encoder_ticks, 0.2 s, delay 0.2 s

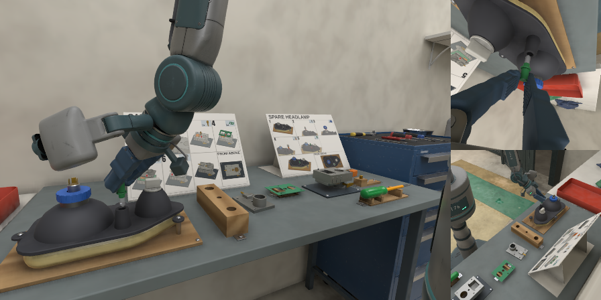R joints -49 53 116 4 -33 -2, 459 464 140, 49 51 -71, -73 68 -1, 12. Torso joints 351. Base. Camera -5 393 285, 93 -31 -18, -31 -95 2
1494,2646,3367,2090,1670,2020,12,351,0,0,2048

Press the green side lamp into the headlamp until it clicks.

1494,2688,3349,2082,1644,2027,0,351,0,0,2048
